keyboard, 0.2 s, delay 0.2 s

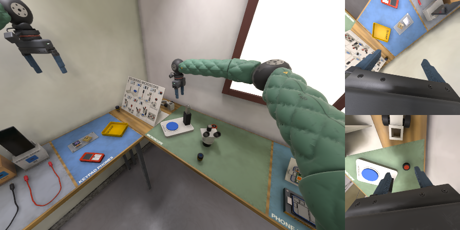R 57 413 791, 10 99 -8, 58 1 82, 63. L -570 163 556, 0 100 0, -100 0 1, 110. Base. Head 0 37. Camera 578, 0 61 79, 100 0 0

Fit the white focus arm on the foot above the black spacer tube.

R> a22 f26 w15 i2 e5 j1
